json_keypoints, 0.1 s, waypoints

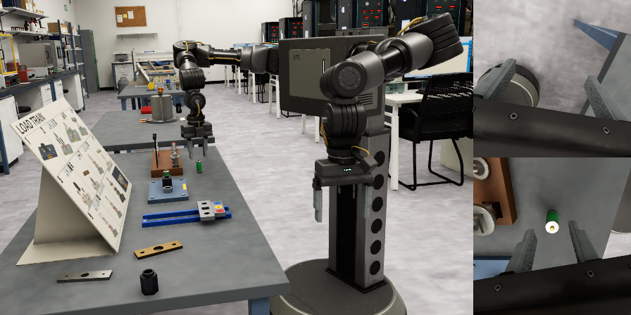R 443 -282 834, 0 0 -100, -99 14 0, 45. L 500 542 872, 1 0 -100, 92 -39 1, 95. Base. Camera 1145 1193 1242, -49 -83 -25, -85 52 -5
{"right": {"points": [443.1, -281.8, 953.8, 475.3, -286.6, 833.9, 411.0, -277.2, 833.8]}, "left": {"points": [499.2, 541.8, 991.7, 552.7, 519.3, 872.1, 447.3, 564.2, 871.3]}, "base": [0.0, 0.0, 0.000]}

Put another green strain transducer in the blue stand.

{"right": {"points": [442.8, -283.1, 944.7, 474.8, -287.4, 824.7, 410.5, -277.6, 824.8]}, "left": {"points": [498.5, 542.1, 992.0, 552.1, 519.8, 872.3, 446.7, 564.7, 871.6]}, "base": [0.2, 0.0, 0.002]}
